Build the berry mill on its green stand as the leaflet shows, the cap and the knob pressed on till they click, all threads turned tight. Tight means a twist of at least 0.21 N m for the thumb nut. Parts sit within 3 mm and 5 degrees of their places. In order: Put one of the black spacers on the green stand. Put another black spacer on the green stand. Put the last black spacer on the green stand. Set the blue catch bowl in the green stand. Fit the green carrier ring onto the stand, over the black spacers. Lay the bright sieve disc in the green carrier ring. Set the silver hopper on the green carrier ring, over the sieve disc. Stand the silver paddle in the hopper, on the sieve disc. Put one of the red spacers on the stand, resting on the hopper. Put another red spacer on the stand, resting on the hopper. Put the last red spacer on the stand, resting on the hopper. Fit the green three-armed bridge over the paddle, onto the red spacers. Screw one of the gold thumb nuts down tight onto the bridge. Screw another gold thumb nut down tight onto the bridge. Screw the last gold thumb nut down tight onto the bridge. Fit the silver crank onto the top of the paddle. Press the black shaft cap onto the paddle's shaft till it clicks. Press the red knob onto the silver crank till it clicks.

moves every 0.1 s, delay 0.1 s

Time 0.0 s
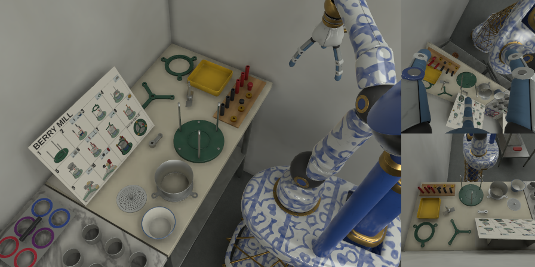C554 R592697461501600500458501409142t500418647i571541647m429541647e601656383

hold
R495500497500501500500t500506500i495497500m505497500
R487501493500503500500t500512500i490494500m510494500
R477503488500505500500t500511500i490494500m510494500
R470506484500506500500t500509499i491495499m509495499
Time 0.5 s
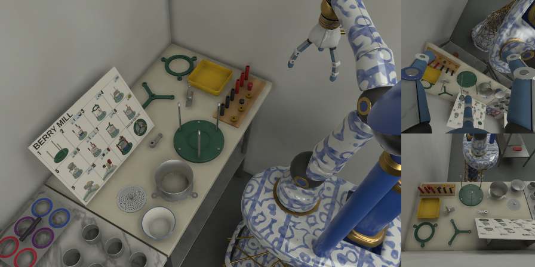C554 R585698458501600501453501412123t500430647i560535647m440535647e602657381

R465512481500506501500t500506500i491495500m509495500
R462518480499506501500t500505500i490495500m510495500
R461521480499506501500t500506500i490494500m510494500
R461522480500506501500t500507500i490494500m510494500
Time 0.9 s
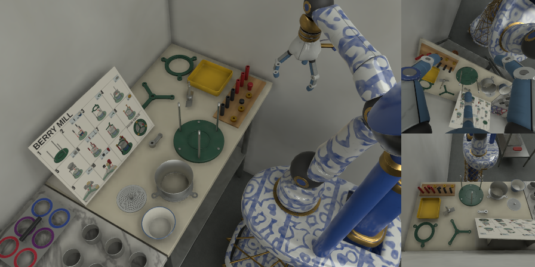C554 R571705450501600500446501416104t500437647i550529647m450529647e604657377

R462521480500506501500t500508500i490494500m510494500
R464520480499506501500t500508500i490494500m510494500
R467517483499506501500t500508500i490494500m510494500
R473512486500505501500t500508500i490494500m510494500
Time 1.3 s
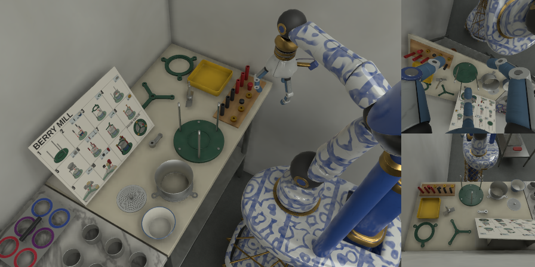C554 R556713443501600500439501421079t500447647i538522647m462522647e603657376

R483507491500503501500t500508500i489494500m511494500
R493503496t500511500i489494500m511494500
R498501499t500512500i489494500m511494500
R500500500t500512500i495497500m505497500
